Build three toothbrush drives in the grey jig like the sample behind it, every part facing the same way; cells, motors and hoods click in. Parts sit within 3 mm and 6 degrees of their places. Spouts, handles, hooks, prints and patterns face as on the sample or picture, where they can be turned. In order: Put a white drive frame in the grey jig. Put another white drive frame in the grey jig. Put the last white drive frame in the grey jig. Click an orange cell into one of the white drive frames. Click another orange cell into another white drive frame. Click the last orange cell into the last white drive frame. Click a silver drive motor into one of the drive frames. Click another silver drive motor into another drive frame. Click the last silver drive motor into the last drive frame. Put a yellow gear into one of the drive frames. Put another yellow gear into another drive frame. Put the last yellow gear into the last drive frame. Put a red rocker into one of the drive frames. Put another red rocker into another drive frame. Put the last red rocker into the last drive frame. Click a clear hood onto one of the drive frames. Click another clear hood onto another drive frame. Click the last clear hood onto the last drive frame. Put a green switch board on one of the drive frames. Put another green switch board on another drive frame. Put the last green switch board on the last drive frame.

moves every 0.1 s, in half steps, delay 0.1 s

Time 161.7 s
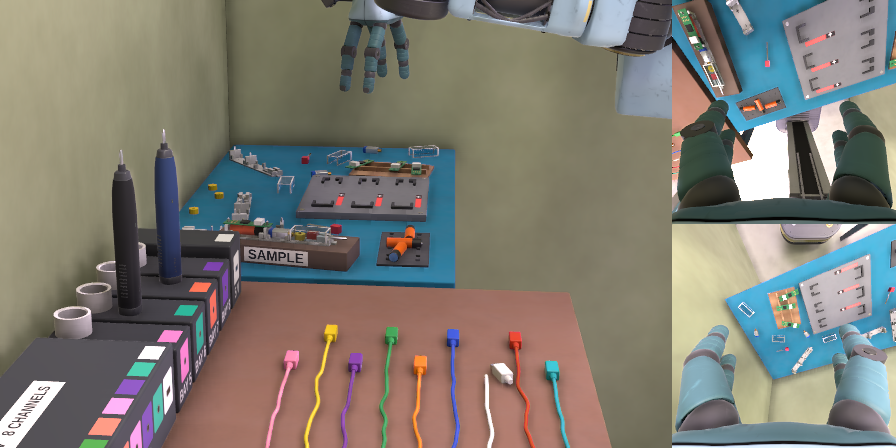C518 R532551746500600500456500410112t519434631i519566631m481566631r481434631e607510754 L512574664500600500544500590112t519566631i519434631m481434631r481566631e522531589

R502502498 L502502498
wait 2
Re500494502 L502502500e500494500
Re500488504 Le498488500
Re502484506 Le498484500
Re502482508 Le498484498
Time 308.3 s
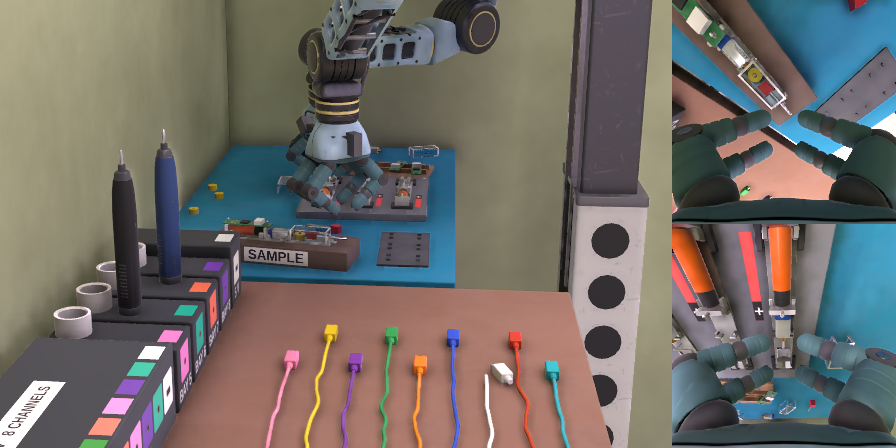C518 R494624709502598519401500511022t518481609i519519609m481519609r481481609e555565744 L498615622500600500582500557022t519519609i519481609m481481609r481519609e523512568

R495490516500504500500t500491503i500509503m500509503r500491503
R482484539500508500500r500492503
R467482563498514500500
R452486594498520500500
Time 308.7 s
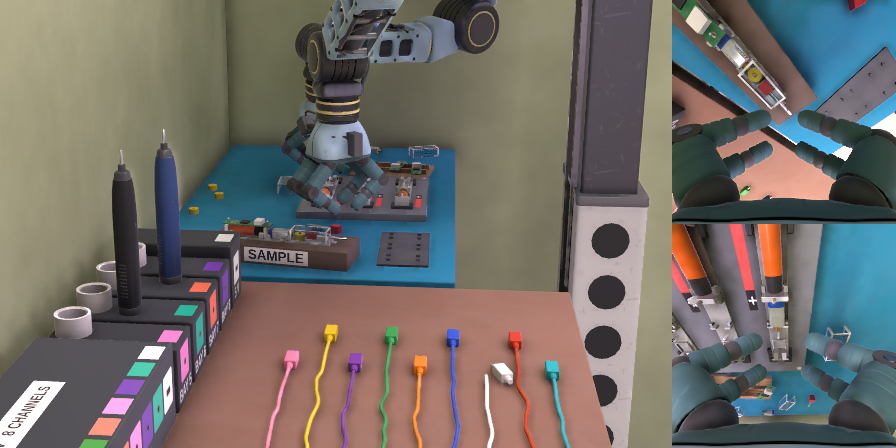C518 R492622713502598519401500514038t518473612i519527611m481527612r481474612e554565745 L498615622500600500582500557022t519519609i519481609m481481609r481519609e523512568

R445492616498524500500
R449498628498528500500
R459502632498528500500e484490555
R477502627498528502500
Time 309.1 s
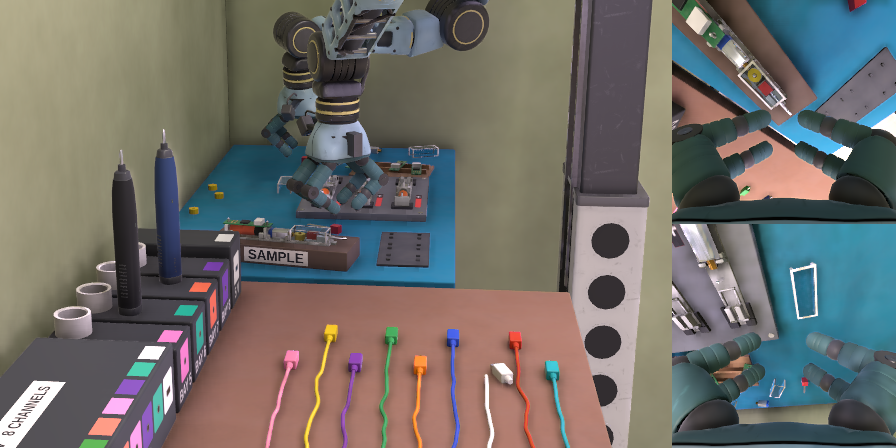C518 R483620733505598516404501528039t518472612i519528612m481528612r481472612e551564752 L498615622500600500582500557022t519519609i519481609m481481609r481519609e523512568

R497502624500528502500
R521502619500530502500
R543502614500530502500
R565502609498530502500
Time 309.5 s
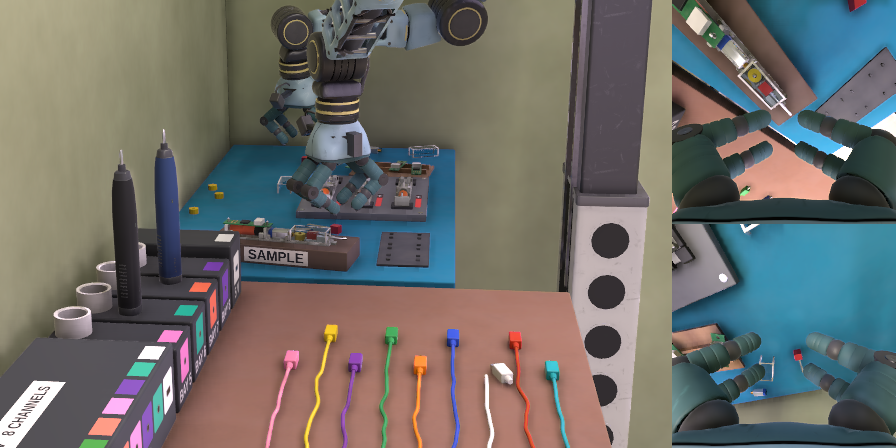C518 R483620755507599514411500545039t518472612i519528612m481528612r481472612e553563762 L498615622501600500582500557022t519519609i519481609m481481609r481519609e523512568

R582502605500528502500
R600502600500528500500
R608502594500526500500
R603506580500524500500
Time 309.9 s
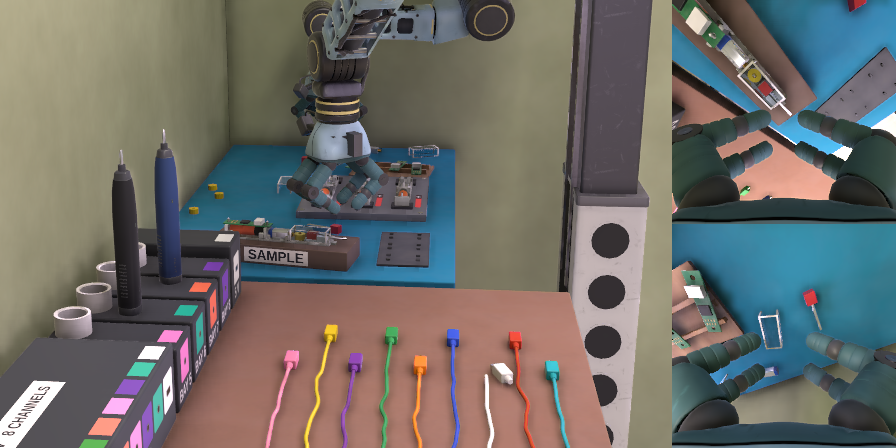C518 R500621775509599511421500561039t518472612i519528612m481528612r481472612e571561771 L498615622501600500582500557022t519519609i519481609m481481609r481519609e523512568

R587510564500520500500
R558522542500514500500
R533532523
R514532509
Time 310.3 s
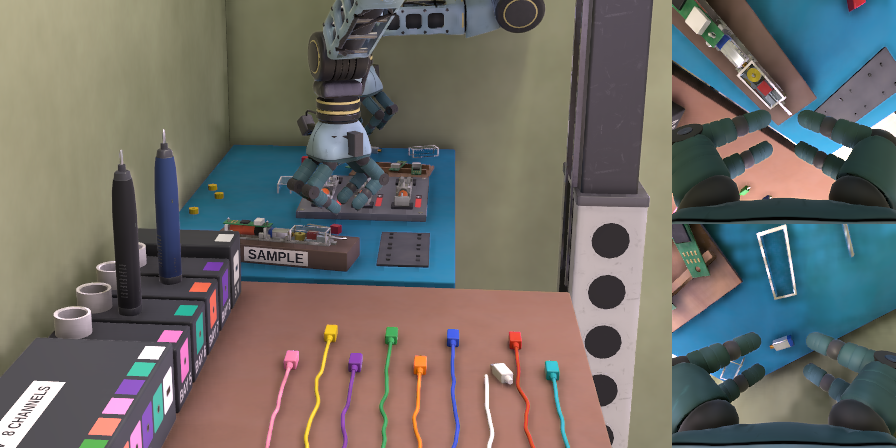C518 R511623784509599510427500568039t518472612i519528612m481528612r481472612e581558773 L499615622500600500582500557022t519519609i519481609m481481609r481519609e523512568

R506524504
R502514500
hold
hold
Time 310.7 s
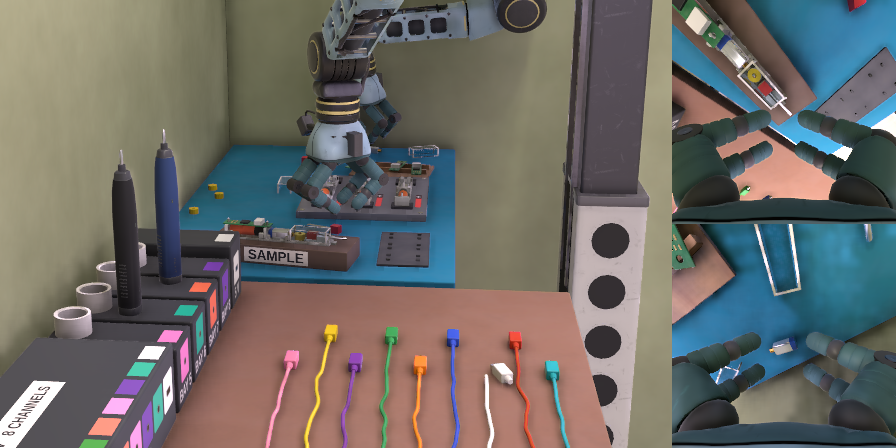C518 R512626784510599510427500569039t518472612i519528612m481528612r481472612e582558772 L498615622500600500582500557022t519519609i519481609m481481609r481519609e523512568

R500504500
hold
hold
hold
R502510498
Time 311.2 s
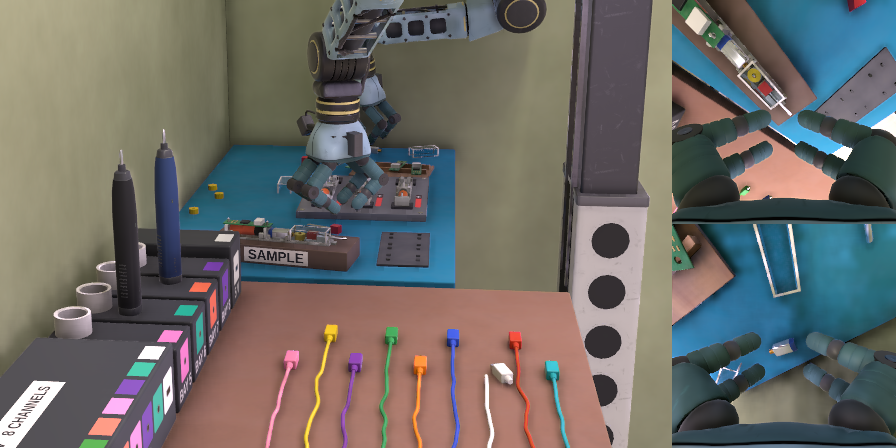C518 R512627784510599510427500569039t518472612i519528612m481528612r481472612e582558772 L498615622500600500582500557022t519519609i519481609m481481609r481519609e523512568

R502520496
R500532496
R500538496
R500534498
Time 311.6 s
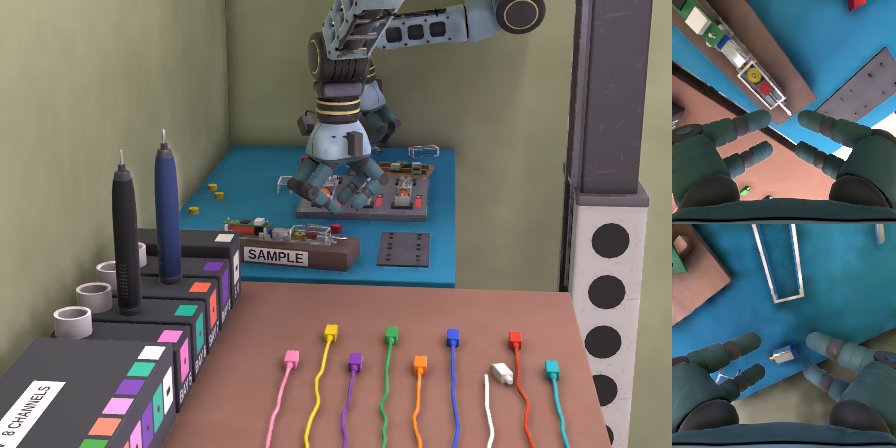C518 R512631784510599510427500569039t518472612i519528612m481528612r481472612e581559771 L498615622500600500582500557022t519519609i519481609m481481609r481519609e523512568

R500524498
R500514500
hold
hold
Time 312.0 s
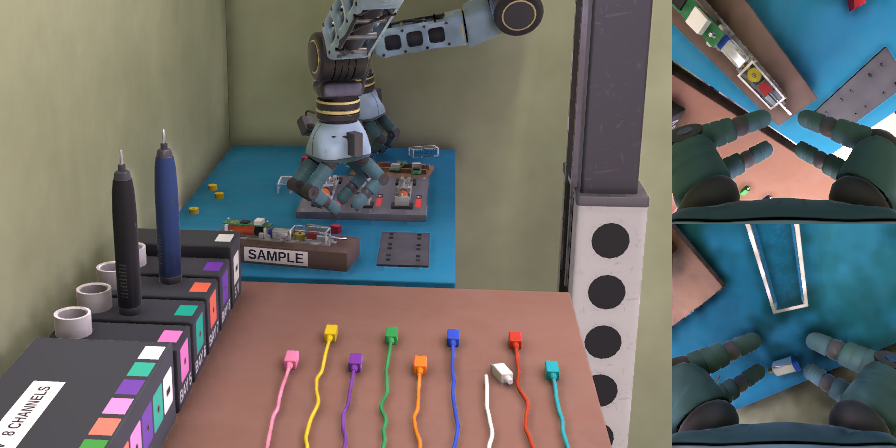C518 R512634783510599510427500569039t518472612i519527612m481528612r481472612e580559771 L498615622500600500582500557022t519519609i519481609m481481609r481519609e523512568

Ri500501501
hold
Rt501503498i500497498m500497498r500503498
hold
Rt500503498i500497498m500498498r500503498
Rt500503498i500497498m500498498r500503498
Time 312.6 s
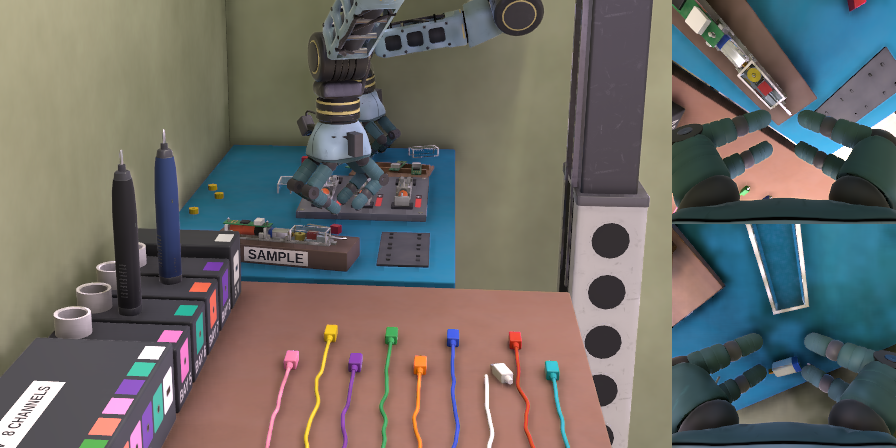C518 R512634783509599510427500569035t519474610i519526610m481526611r481475611e580559771 L498615622500600500582500557022t519519609i519481609m481481609r481519609e523512568

Rt500504499i500497499m500497499r500503499
Ri500496499m500497499r500503499
Rt500501499i500498499m500498499r500503499
Rt500502499i500496498m500496498r500505498
Ri500499499m500498499r500501499
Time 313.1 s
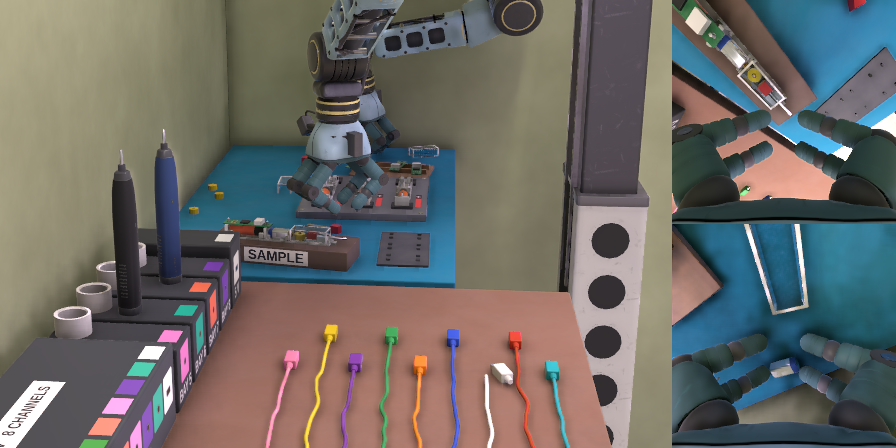C518 R512634784510599510427500569025t519479608i519520608m481521608r481480608e580559771 L498615622500600500582500557022t519519609i519481609m481481609r481519609e523512568

Rt500502500i500497499m500497499r500502499
Rt500500501i500501501m500500501r500499501
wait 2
R504502494m500500501
R507502488
R511500478
R513500473
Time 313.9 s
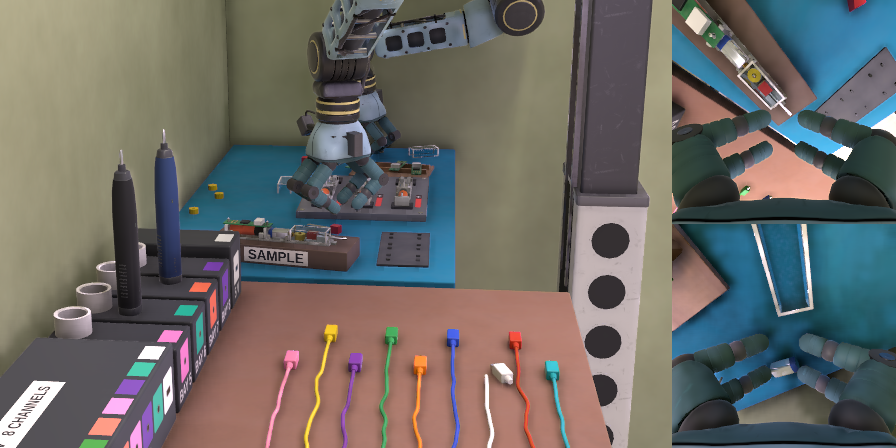C518 R513634782510599510427500569025t519479609i519521609m481521609r481479609e581559770 L498615622500600500582500557022t519519609i519481609m481481609r481519609e523512568

R513502471
R513504475
R509504482
R506504490
